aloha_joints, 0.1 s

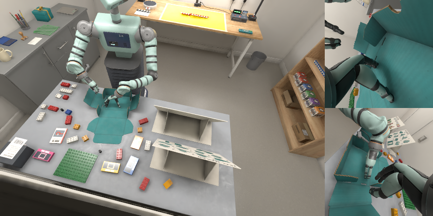R joints 47 28 -16 109 93 -117 30, 497 -102 935, 2 -4 -100, 53 85 -3, 26, tips 13 20 104, 18 58 105, 3 59 105. L joints 43 17 -29 90 72 -82 -30, 531 8 811, 35 -2 -94, -2 100 -3, 81, tips 9 9 103, 15 -88 105, 3 -87 105. Torso joints 219. Base. Camera 1166 348 1741, -57 3 -82, -5 100 7
[0.758, 0.298, -0.501, 1.567, 1.263, -1.429, -0.522, 1.00, 0.009, 0.009, 0.103, 0.015, -0.088, 0.105, 0.003, -0.087, 0.105, 0.827, 0.482, -0.280, 1.908, 1.623, -2.050, 0.521, 0.32, 0.013, 0.020, 0.104, 0.018, 0.058, 0.105, 0.003, 0.059, 0.105, 0.219, 0.000, 0.000, 0.000]

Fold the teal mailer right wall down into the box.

[0.756, 0.294, -0.502, 1.542, 1.261, -1.419, -0.543, 1.00, 0.013, 0.008, 0.104, 0.017, -0.087, 0.105, 0.003, -0.087, 0.106, 0.951, 0.461, -0.288, 1.676, 1.734, -2.094, 0.261, 0.32, 0.013, 0.019, 0.105, 0.018, 0.059, 0.105, 0.003, 0.060, 0.105, 0.219, 0.000, 0.000, 0.000]
